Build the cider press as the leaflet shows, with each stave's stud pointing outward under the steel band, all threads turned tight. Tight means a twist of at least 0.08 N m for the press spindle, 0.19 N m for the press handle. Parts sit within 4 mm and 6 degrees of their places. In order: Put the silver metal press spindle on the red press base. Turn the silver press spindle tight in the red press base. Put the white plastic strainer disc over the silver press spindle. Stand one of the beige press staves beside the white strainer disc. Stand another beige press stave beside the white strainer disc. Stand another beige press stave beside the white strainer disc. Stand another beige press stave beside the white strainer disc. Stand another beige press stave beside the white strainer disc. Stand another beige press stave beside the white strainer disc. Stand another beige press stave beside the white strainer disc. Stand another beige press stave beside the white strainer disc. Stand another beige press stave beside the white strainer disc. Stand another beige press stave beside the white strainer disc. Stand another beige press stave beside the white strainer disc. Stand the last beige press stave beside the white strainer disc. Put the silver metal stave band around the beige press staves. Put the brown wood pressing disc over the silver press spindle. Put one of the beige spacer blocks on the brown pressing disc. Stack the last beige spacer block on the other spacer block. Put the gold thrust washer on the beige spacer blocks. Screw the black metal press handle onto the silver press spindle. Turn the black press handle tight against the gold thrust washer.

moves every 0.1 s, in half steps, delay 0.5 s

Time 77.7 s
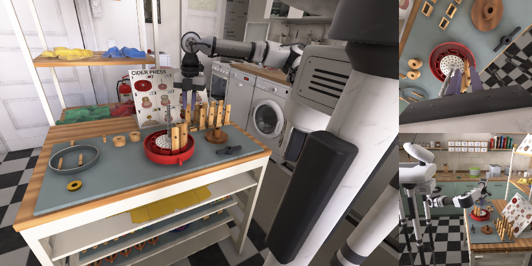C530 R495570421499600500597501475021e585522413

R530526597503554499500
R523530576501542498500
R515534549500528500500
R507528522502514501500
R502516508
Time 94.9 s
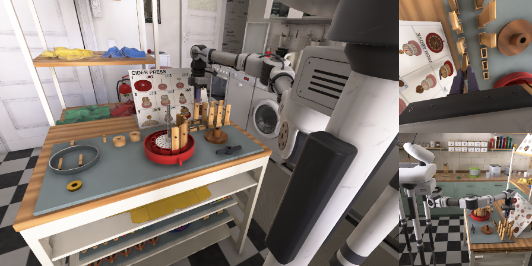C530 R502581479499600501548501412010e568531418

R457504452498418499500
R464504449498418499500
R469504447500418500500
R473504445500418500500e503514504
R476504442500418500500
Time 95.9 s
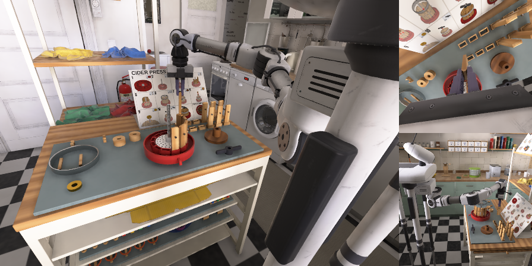C530 R482569457499600502597500524010e561527417

R494506435498420499500
R496516444498432499500
R498524456498446499500
R500522475500470500500
R500512491
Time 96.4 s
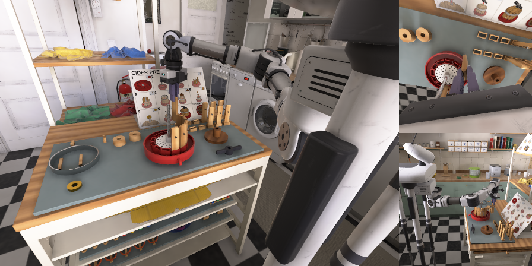C530 R477571442499600501556499583010e563529418

hold
hold
R500500500500500500500
hold
hold
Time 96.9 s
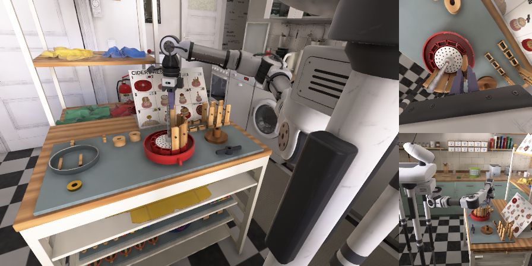C530 R476575429499600501507499600010e565532419

R500512500
R500522500
R500528500
R500528500
R500528500
R500526500500500500511
R500516500
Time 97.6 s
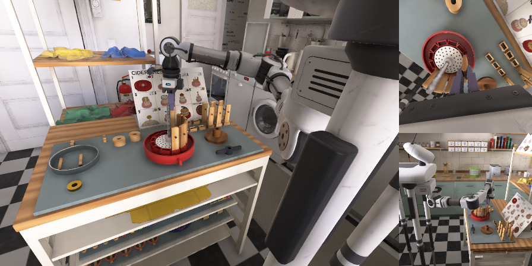C530 R477576429499600501506499600010e565533419

R500508500
hold
hold
hold
hold
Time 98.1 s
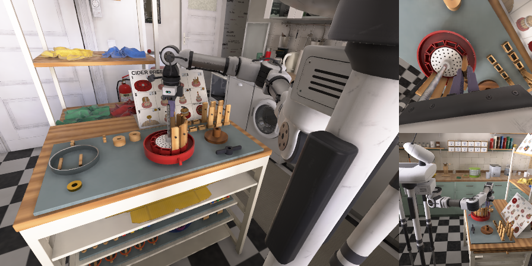C530 R476583429500600501507499600010e565536419

hold
hold
R500478500
R504454502500498500500
R517430516500494500500
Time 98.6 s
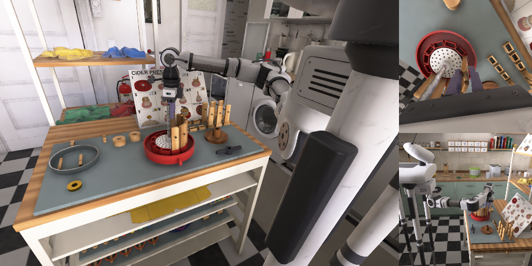C530 R477584429499600501507499600021e565537419

R533428531500488500503
R552450551500482500500
R568484563500478500500
R575508572500476500500
R578518571500474500500
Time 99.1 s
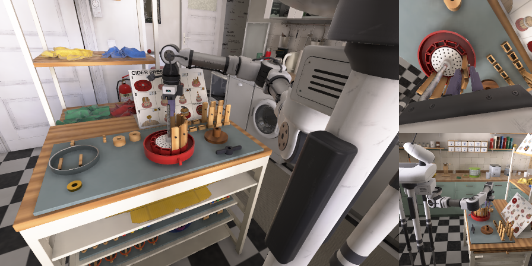C530 R477580429499600501506499600021e565535419

R576522570500474500500
R576524570500474500500
R576524570500474500503
R576524570501474498500
R573524568501476498500
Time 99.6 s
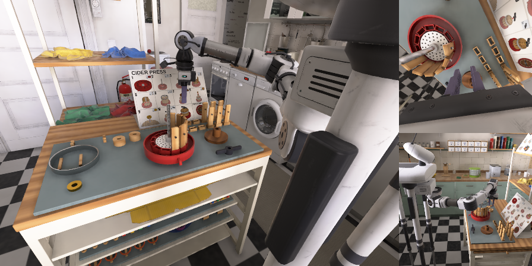C530 R488570440499600501493499600024e575532417

R566522563501478498500
R552526548500482500500
R532530529500488500500
R516526513
R504514505
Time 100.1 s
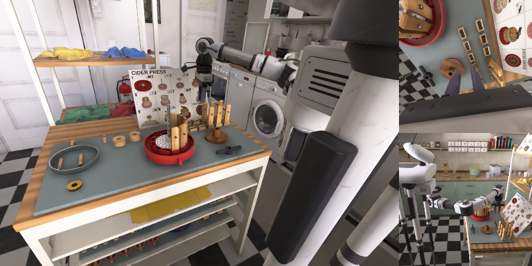C530 R510576459499600501468499595027e587536415

hold
hold
hold
R500518500
R500534500
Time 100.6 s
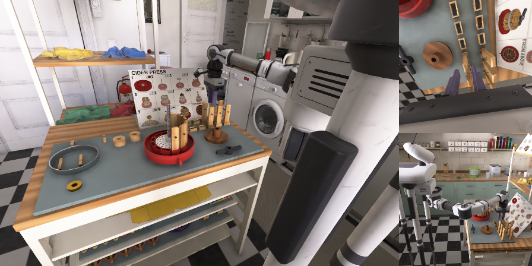C530 R521583470499600501456499590027e591540414

R500540500500498500500
R500532500502498501473
R501520498
R500510500
R500504500
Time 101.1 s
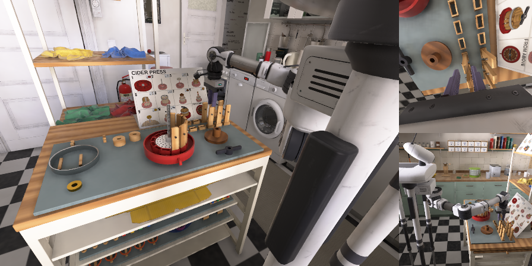C530 R521585470500600501456499590027e591540414

hold
hold
hold
hold
R500478500
